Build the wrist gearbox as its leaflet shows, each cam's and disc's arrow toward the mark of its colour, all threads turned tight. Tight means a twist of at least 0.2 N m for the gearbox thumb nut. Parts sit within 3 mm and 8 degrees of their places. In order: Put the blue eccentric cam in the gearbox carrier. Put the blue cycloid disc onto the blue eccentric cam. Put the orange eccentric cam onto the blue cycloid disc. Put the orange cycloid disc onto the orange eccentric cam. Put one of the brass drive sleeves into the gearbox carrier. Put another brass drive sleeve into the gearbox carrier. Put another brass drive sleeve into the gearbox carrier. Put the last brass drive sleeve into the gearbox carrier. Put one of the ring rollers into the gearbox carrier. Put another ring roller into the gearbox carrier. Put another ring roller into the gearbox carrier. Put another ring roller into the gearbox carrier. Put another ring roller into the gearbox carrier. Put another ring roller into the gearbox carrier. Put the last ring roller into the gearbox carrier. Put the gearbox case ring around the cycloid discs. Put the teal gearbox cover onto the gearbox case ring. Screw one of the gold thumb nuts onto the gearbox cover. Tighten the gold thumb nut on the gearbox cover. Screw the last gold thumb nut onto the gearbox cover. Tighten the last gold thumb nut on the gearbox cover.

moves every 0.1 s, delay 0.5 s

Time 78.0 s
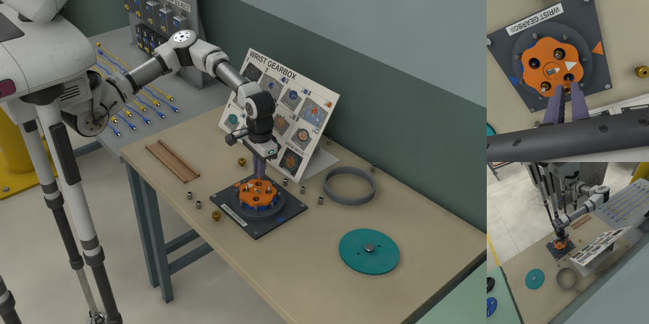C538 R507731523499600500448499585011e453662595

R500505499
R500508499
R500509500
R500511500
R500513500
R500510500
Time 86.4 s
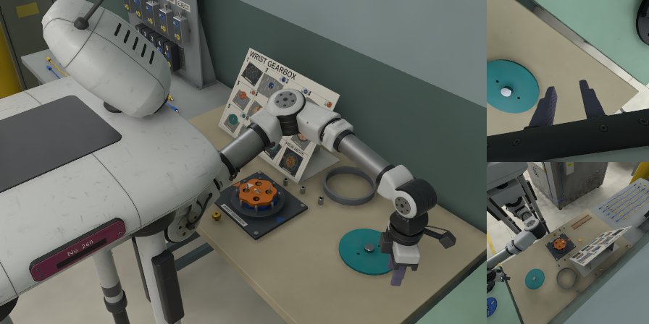C538 R581724426500600500514500401036e523656495

R494489536509474496500e487502516
R493489549512483496500e482499519
R492493552512485497500e480494517
R492495553513486498500e480487513
R492496552513486499500
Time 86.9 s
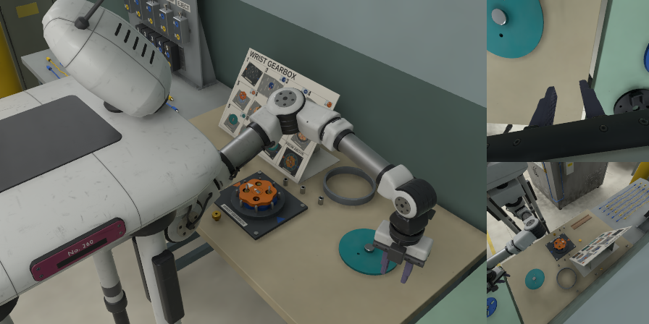C538 R581724427500600501592500460036e522656497

R492496552513486499500
R492496553513486500500e485500512
R492495553513486500500e487504512
R492496552513486501500e489500508
R493495552513486502500e490493504
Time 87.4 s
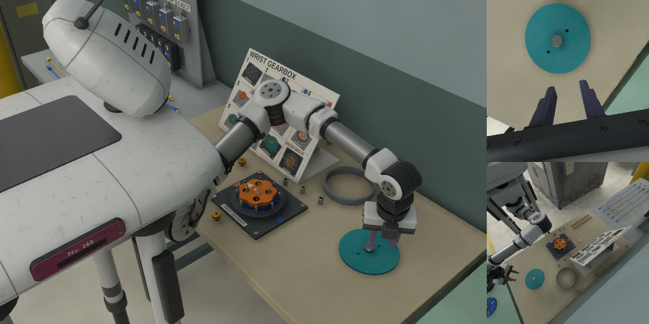C538 R577719452503598521599500488036e512652505

R492495552513485503500
R492496553513485503500
R492496553513486503500
R493496552513486504500
R492495552512486505500
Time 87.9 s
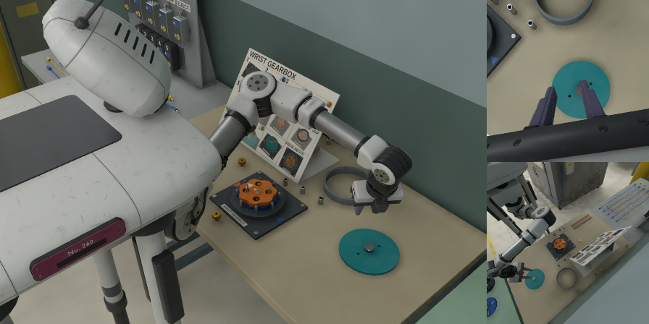C538 R573717478494591542599500513036e505651509

R493496552512486505500e501496497
R492496552511486505500e504497496
R492496552511486506500
R493497551511486507500
R494503543508490505500
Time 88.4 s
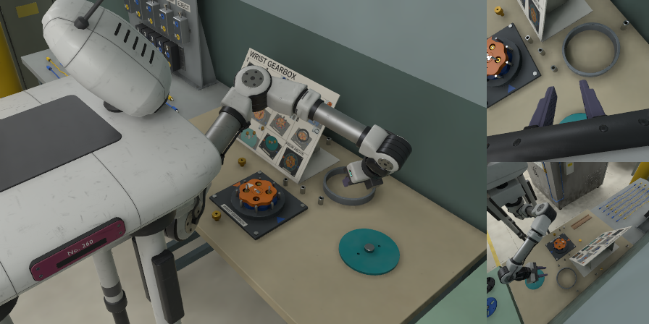C538 R568715507474577558592500540036e503648510

R496508532505494503500
R497507518503497502500
hold
hold
hold
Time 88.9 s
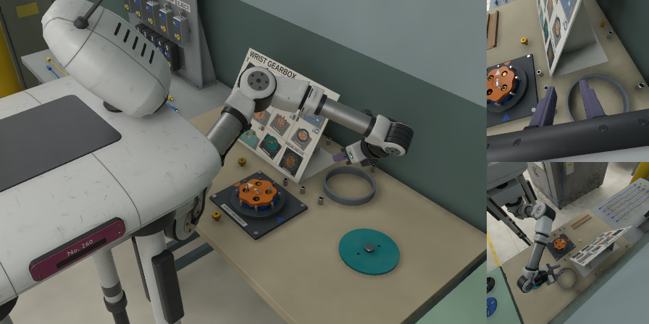C538 R564713531454563562580500560036e506650509

hold
R496500504495500505500
R492499508491500510500
R490500512489500514500
R490501512488501514500
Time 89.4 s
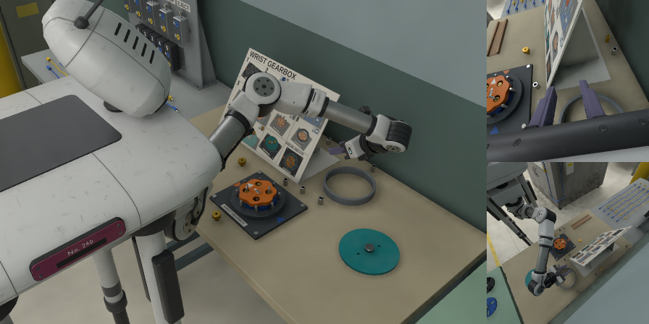C538 R563715537450560562578500563036e506652509

R490501512488501515500e508505496
R490500512489500514500e510500492
R491499512489500514500e513499489
R490499513490500513500e512499490
R487500516493500509500e504499496
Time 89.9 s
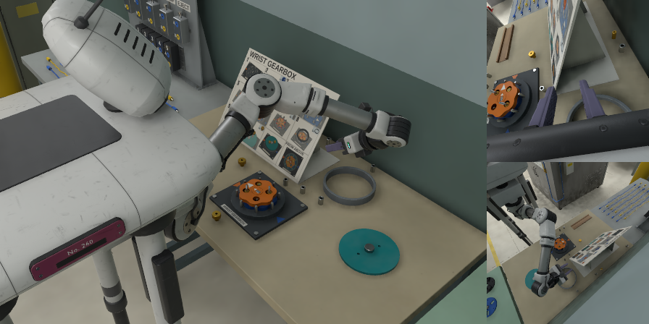C538 R560715541441559555577519562036e508655509

R485500519
R486500518
R490500514
R495500507
hold
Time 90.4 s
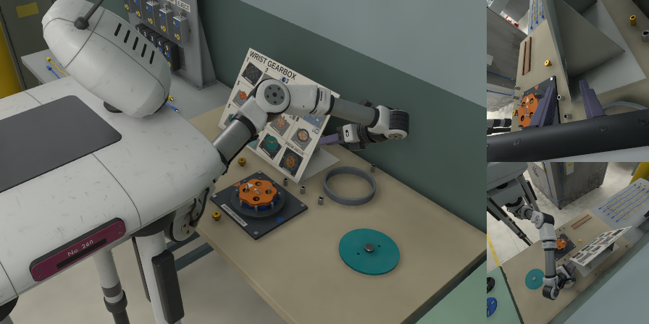C538 R554715548427553544568548555036e512655506

hold
R500500500501500500464
hold
R500500500500500500500
hold
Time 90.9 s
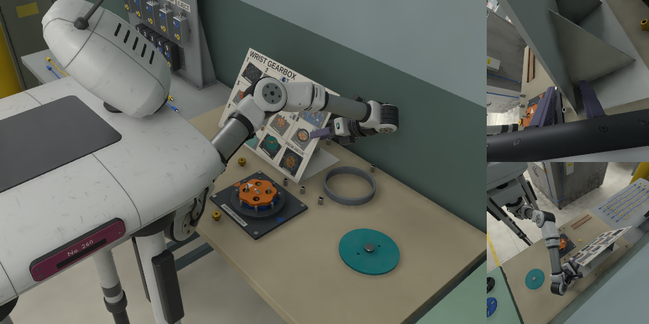C538 R550715554427553544568549554036e509654508

hold
hold
hold
hold
R493500509
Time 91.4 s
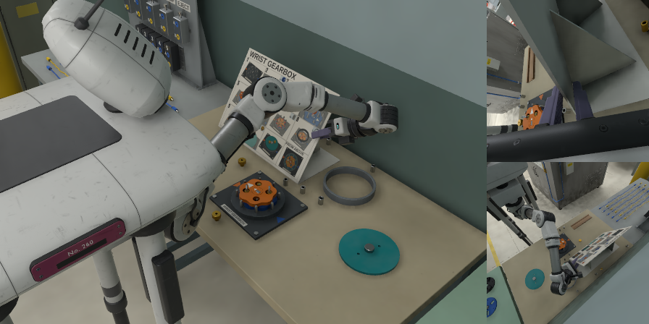C538 R550715553427553544568549555003e509654508

R486500518
R480500526
R479500526
R479500527
R479500526e482500512
R481500525e482504513
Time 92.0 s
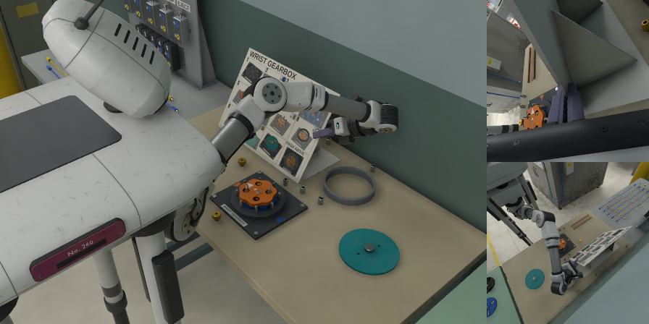C538 R547715557427552544568549554003e507653509

R483500521e484504511
R490500513
hold
hold
hold
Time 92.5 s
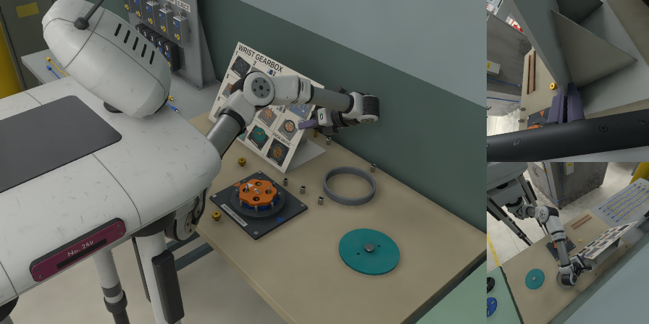C538 R537715570427552544568549554003e499653514

hold
hold
R501500499
hold
R501500499
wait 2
R500500500500500499533
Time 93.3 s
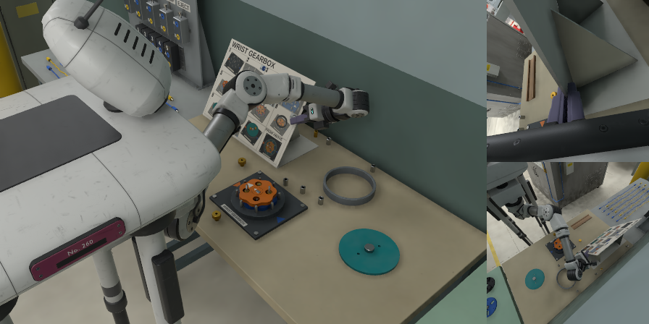C538 R534715573427552544568549554003e497654516

hold
hold
hold
hold
hold
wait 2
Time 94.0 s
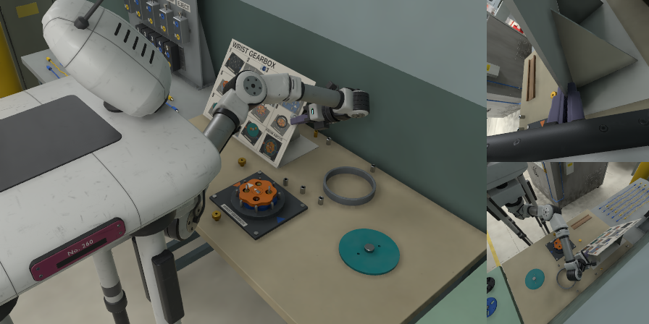C538 R534715573427553544568549554021e497654516

R502500497
R506501493
R511501487
R514500483
R514500482503500497500
R512500484507500492500
R510500486510500487500
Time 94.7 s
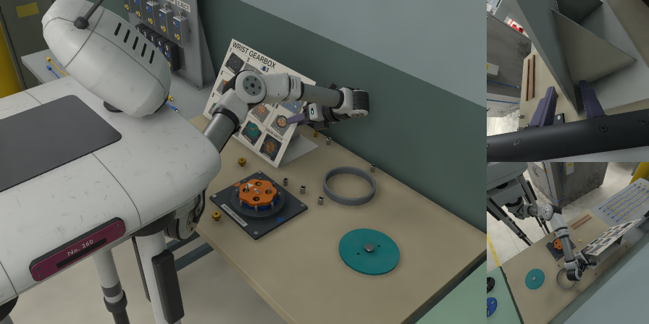C538 R535715572427553544568549554036e497654515

R509500487511500486500
R510500488511500486500
R510500488511500486500e488495504
R510499488511500485500e487498506
R509500488511499485500
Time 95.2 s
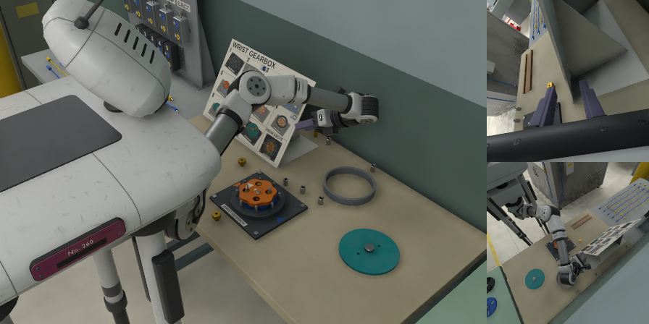C538 R541715564431555547571541557036e498651514

R508499491509499489500
R504500495504500494500
hold
R500500500500500500500
hold
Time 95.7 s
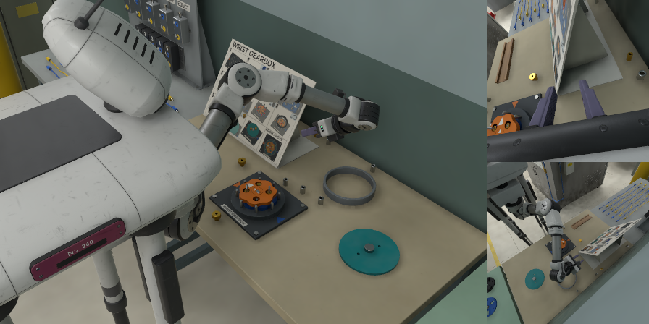C538 R546715558446560559578509562036e492647515

hold
R508510512499506499490
R517519525498513498500e498516509
R523522536497517498500e495525514
R526519540496518498500
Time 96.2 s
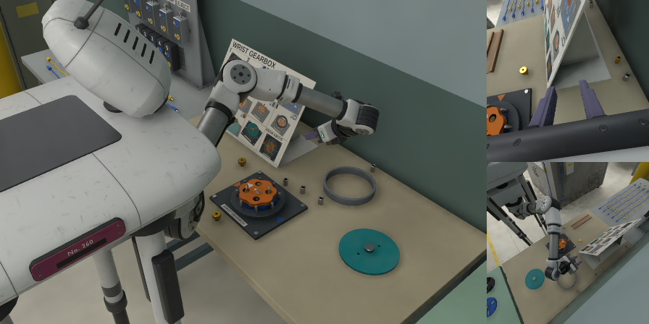C538 R548715556451561562578500562036e492646515

R523517543496518498500
R518516545497518498500
R511517548497519498500
R504516550496519498500
R498517550496519499500
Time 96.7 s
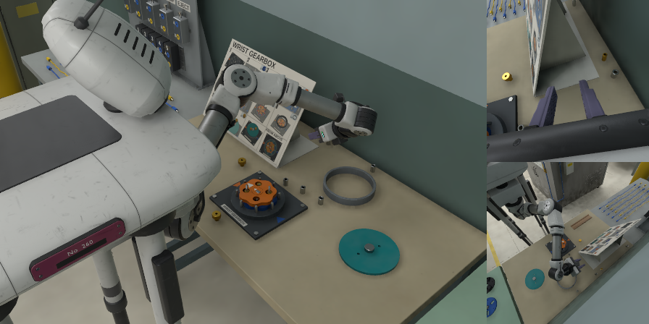C538 R555721566463563568587500548027e491654519

R495516547496518499500
R494518537497514499500
R496517525498510499500
R498512512
hold
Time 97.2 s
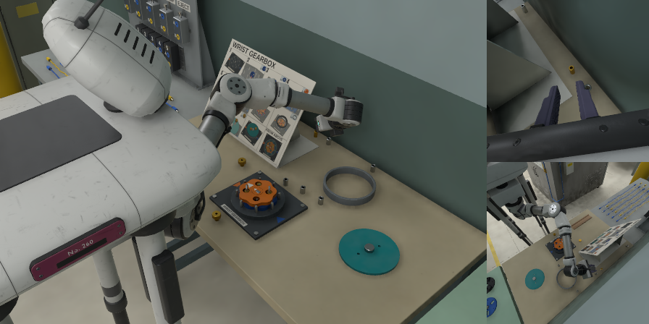C538 R561730589486569571598500520026e485662523

R500500501
hold
hold
hold
R500510500
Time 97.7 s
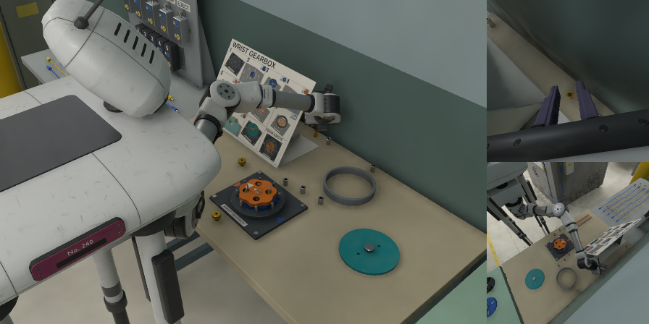C538 R559737603499572569600500502026e481667526

R500518500
R500521500
R500514500
R500508500
R500502500
hold
R500499500500500500474
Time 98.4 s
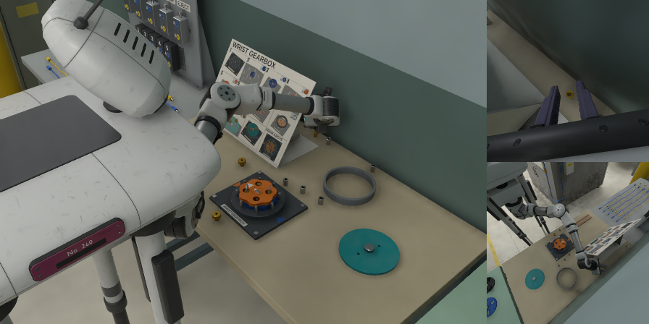C538 R559742603499572569600500502026e481670527

R500500500
hold
hold
hold
hold
hold
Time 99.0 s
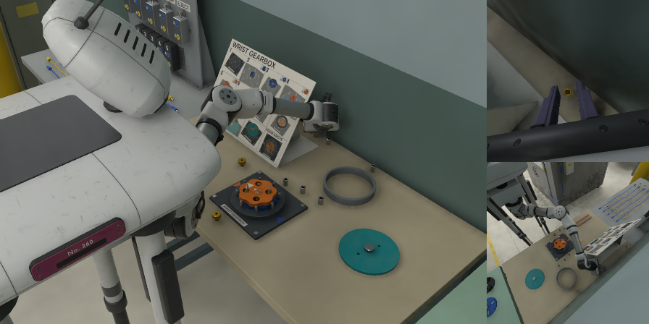C538 R559744603499572569600500502026e481671527

hold
R500494500
R500486500
R500476500
R501472498500501500500
R510475486500507500500
R519483472500514500500
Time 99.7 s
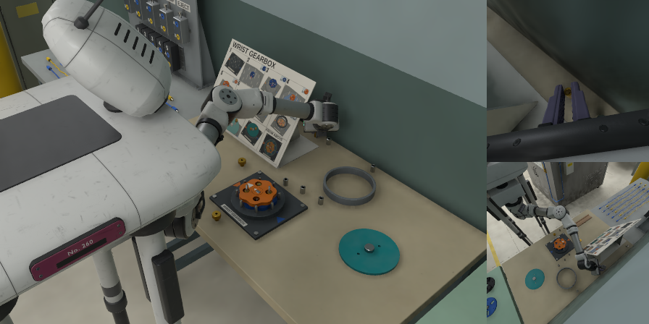C538 R559744603499572569600500502012e481671527

R527491462500518500500
R530497459500519500500e496486497
R531500457500520500500
R531501456500520500500
R531500457500520500500
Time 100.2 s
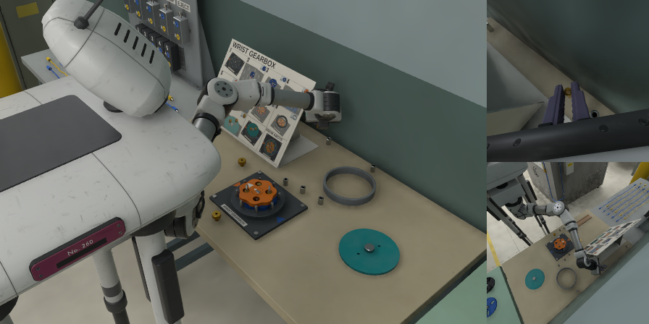C538 R562733598505572569600500492012e478663526

R531499457500520500500
R529499455500520500500e498502501
R523499453500520500500e493508504
R511498452500520500500e485502504
R498497451500520500500e476495503
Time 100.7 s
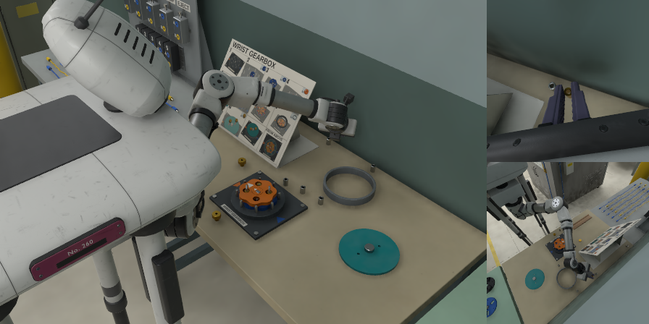C538 R578732576528572564591500460012e477658525

R481495456500520500500e461499506
R467494462499520500500e448500506
R457494470499520500500e438503504
R453495474500521500500e434505500
R452495477500520500500e437497493
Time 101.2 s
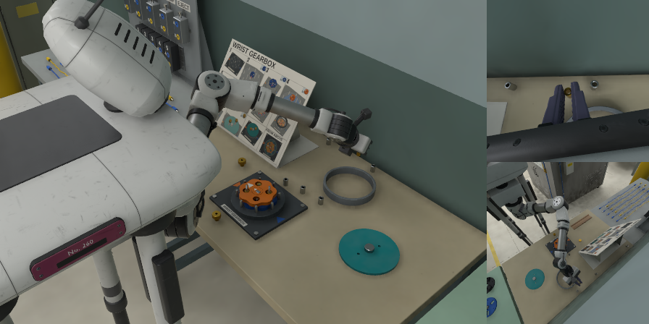C538 R586731553548572551572501431012e473658526

R452495477499520500500e438496488
R452495477499520501500e440496484
R451495477500520501500e440504482
R451495477500520500500e441505478
R452495476499521500500e444509476
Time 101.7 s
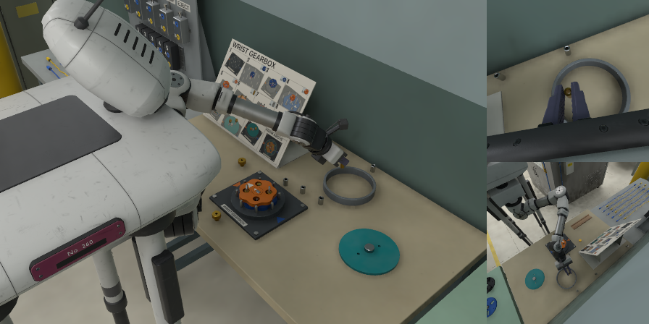C538 R567728537563571531544501410012e443659526

R452495477499521501500e447515474
R452495477499520501500
R451495477499520500500
R452494476499521500500
R452495476499521500500
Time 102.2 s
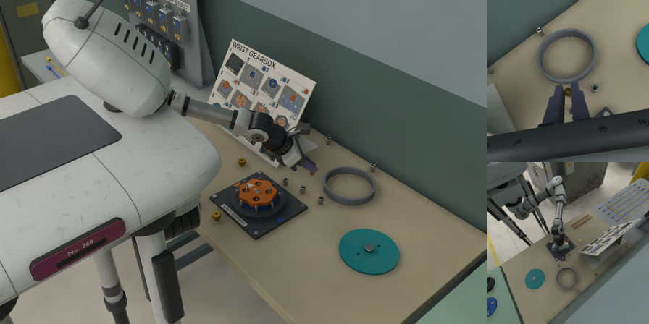C538 R543725524569572508511501401012e414660516

R453497477499520500500
R461503481499514500500
R471508486499508501500
R484507492
R494503497500501501500
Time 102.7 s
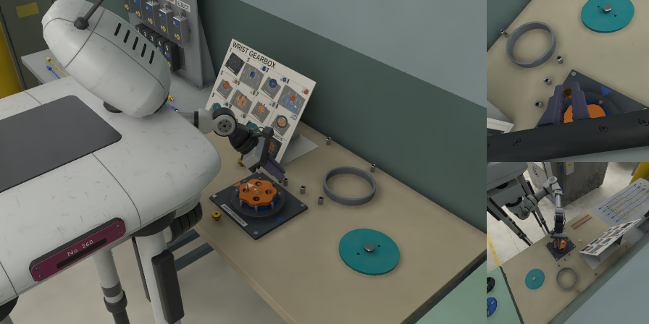C538 R519722512568572484476501403012e391676501

hold
hold
hold
hold
hold
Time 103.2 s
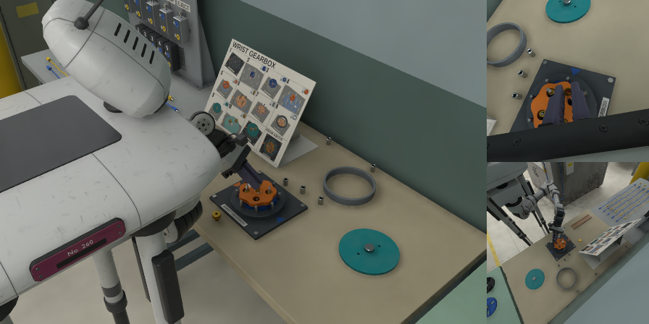C538 R507724506565572475463500407012e383683492

R499501501
R499501502
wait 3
R499510500
R499519501
R500519501
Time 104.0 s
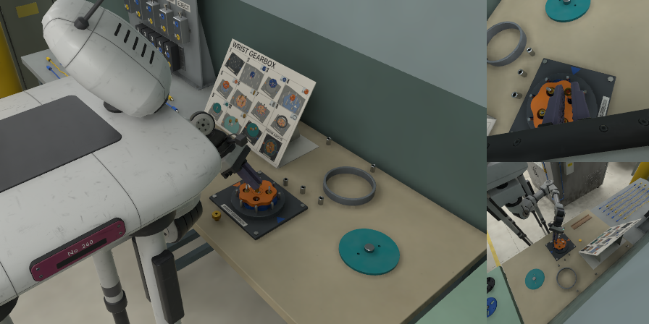C538 R506724507565572475463500407012e383684492

R500513501
R500509500
R500509500
R500510500
R500510500
R500507500
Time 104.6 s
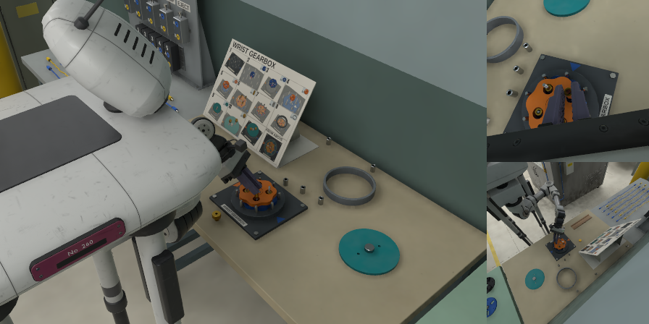C538 R506730507565572475463500407012e383687492

hold
hold
hold
R500500500500500500510
R500500500500500500508
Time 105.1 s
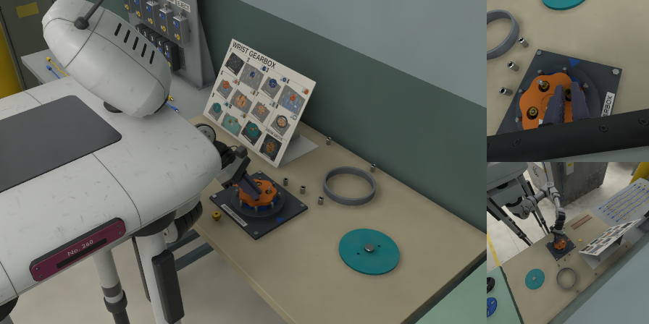C538 R506735507565572475463500407011e383689492

hold
hold
R500498500
R500490500
R498482500500500501500
R489477503502498506500
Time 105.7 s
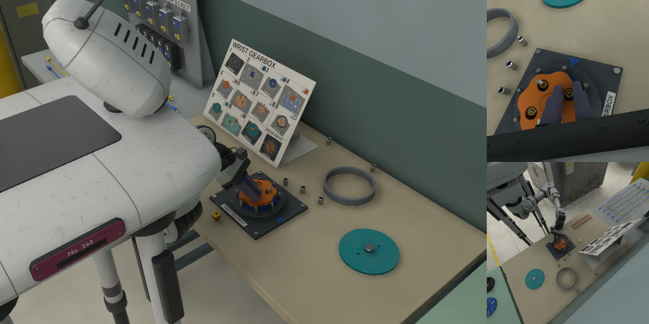C538 R506735507564572475463500407021e383689492

R481479505503496510500
R484486504503497508500e497488494
R493495502501499504500
R499500501
Re505555505
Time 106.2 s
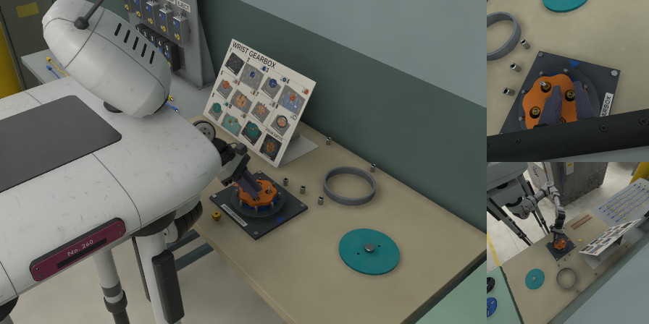C538 R505729507563574476464500407019e382684491

Re508574505
Re511569503
Re512546502
R500500500e515545502
Re518544502
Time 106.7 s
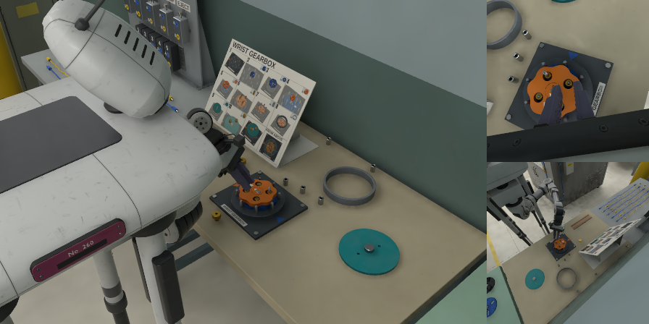C538 R501726508557579479466499406019e382687490

Re520543501
Re523542501
Re524540500
R494500502501499502510e515524499
R478501507503496508500e495496497
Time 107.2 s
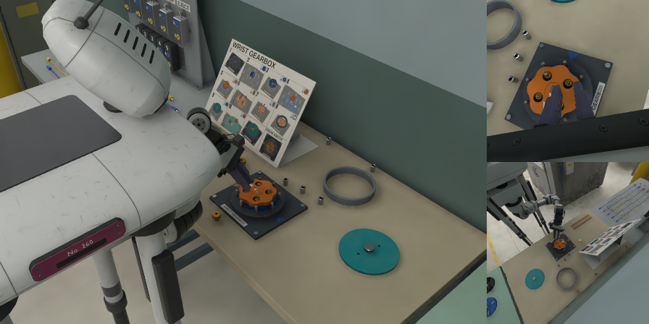C538 R500726508557579479466499406019e389715492

R464502511505495514500e477471495
R457504512505494517500e468456492
R458506512505494517500e469453489
R458508512504494517500e470451486
R458509512504494518500e477458487
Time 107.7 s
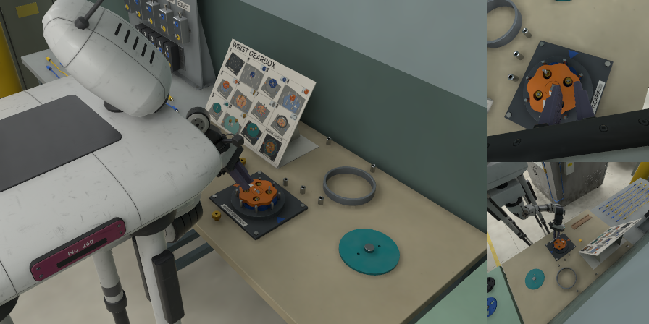C538 R495726510553583483470499405020e396728491

R458510513504494518500e482461488
R459511513504494517500e488473489
R459512513503494517500e494494492
R463513511502495516500e500514496
R472515508501496512500e505525498
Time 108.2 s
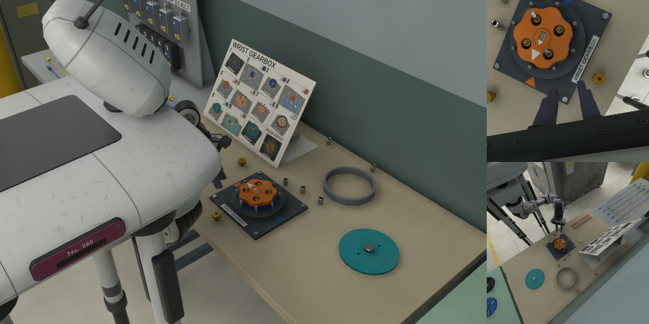C538 R476729516530595493479499402029e381706485

R483514505501497508500e505523498
R492508503e504515499
R498503501e501504500
hold
hold
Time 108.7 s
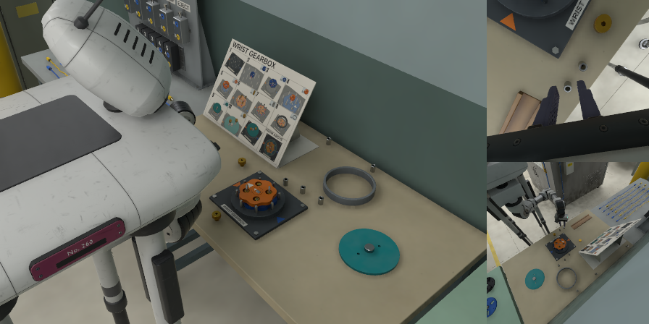C538 R457736521504600499488499401029e379705481

hold
hold
hold
hold
hold
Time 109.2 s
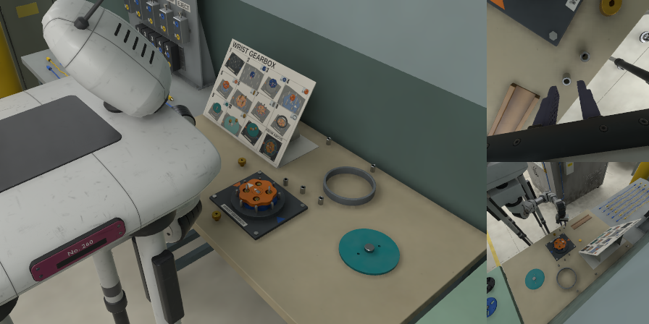C538 R455738522500600499489499401029e380709481

R501509501e505515499
R501518501e509529496
R501520501e510531495
R500514501e507523495
R500508500e504512498
R500503500e501504499
hold
R500499500500500500471
R500500500
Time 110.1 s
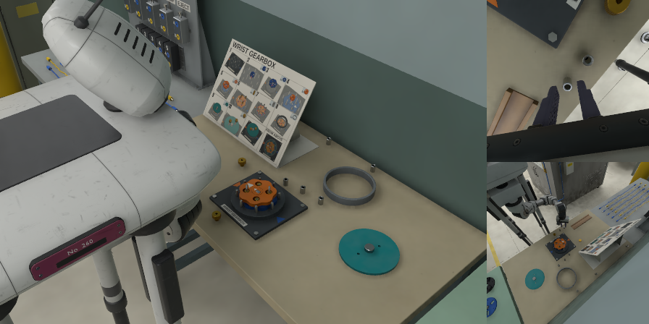C538 R455744522500600499489499401029e383719479

hold
hold
hold
hold
hold
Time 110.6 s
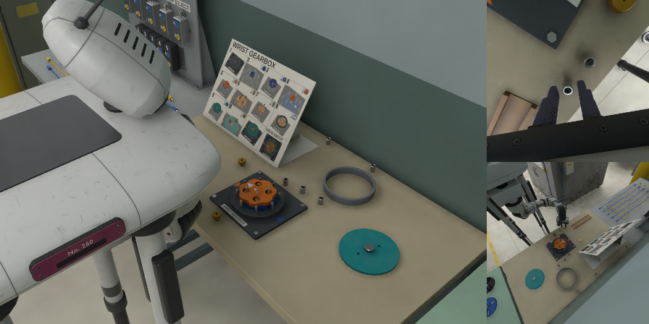C538 R455745522500600499489499401029e383720479

hold
R500494500e496488502
R500486500e491473505
R500477500e487457507
R503471499e487449508
R515471498e496444517
R529474496e504442525
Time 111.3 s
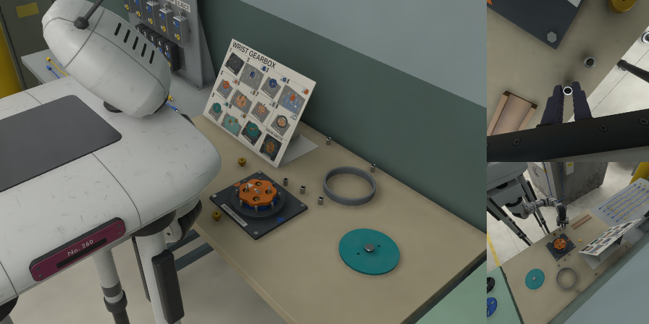C538 R456745522500600499489499401015e383719479

R540480494e515441533
R545483493e525454537
R548485492
R548486492
R546491493
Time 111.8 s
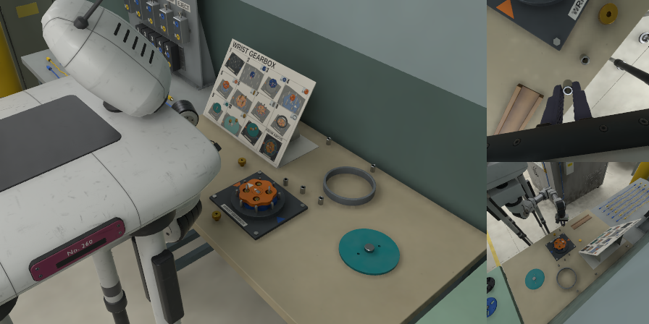C538 R461732521500600499489499401015e380693487

R542499494
R526512496
R510520499
R501516500
R500507500
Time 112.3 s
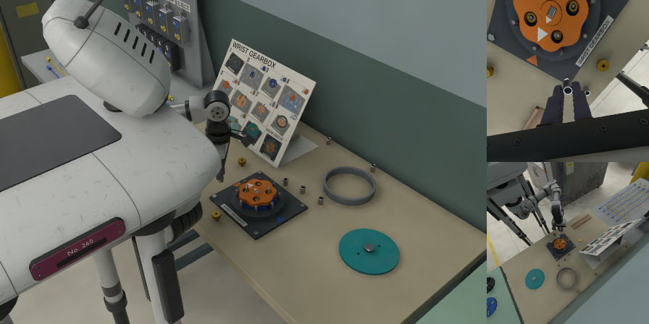C538 R484724518500600499489499401015e395678506

hold
hold
hold
hold
R499503500
